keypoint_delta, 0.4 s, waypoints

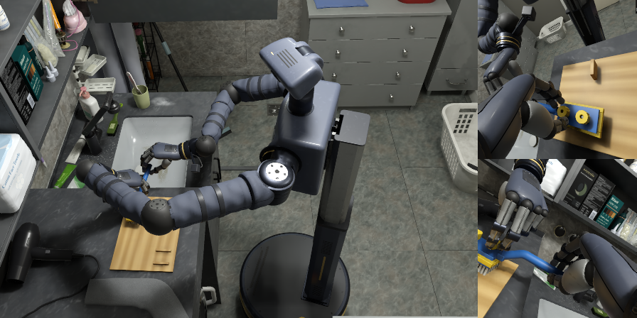R -357 1228 989, -64 76 -14, -77 -64 6, 10, tips 15 34 125, 21 59 125, 4 59 125, -13 58 122, -28 56 110. L -383 1231 870, -1 100 -1, -87 -1 -49, 22, tips 15 -29 124, 24 -65 125, 7 -66 125, -10 -41 62, -22 -40 56. Base. Camera 2323, -3 77 64, 100 3 0

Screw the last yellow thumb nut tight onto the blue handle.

R501500500491493501507506500t501519494i499486495m500496498r501497499l500500500 L500500499533501485468501518t500501500i500501500m500499501r500500503l500500503
